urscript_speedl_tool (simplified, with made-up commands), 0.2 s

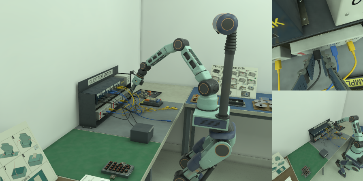R -46 642 2155, -45 88 15, 33 0 95, 20. Base. Camera 1536, 0 27 96, 100 -2 0

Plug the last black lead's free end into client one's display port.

speedl(in_tool([-0.048, 0.002, -0.023, 0.00, 0.00, 0.00]), a=5)
rq_move(255)
set_base([0.002, 0.000, 0.00])
